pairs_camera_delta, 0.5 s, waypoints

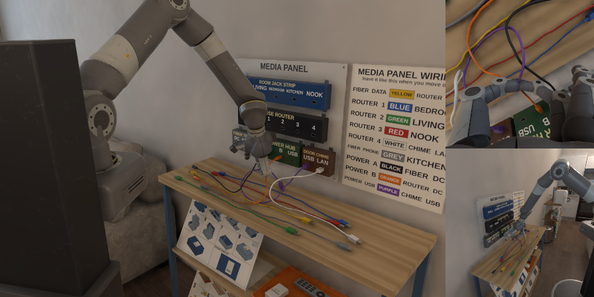R 147 83 1269, 18 79 59, -21 -55 81, 0, tips 0 -12 157, 30 107 170, 0 7 159, -30 107 171. Base. Camera 582, -3 -95 -33

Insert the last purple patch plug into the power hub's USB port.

position x=+4 y=-54 z=-31 rotation rx=-2.1 ry=-2.3 rz=-1.2 thumb thumb_x=+0 thumb_y=+9 thumb_z=-5 index index_x=+0 index_y=-12 index_z=+6 middle middle_x=+0 middle_y=-14 middle_z=-8 ring ring_x=+0 ring_y=+1 ring_z=-1
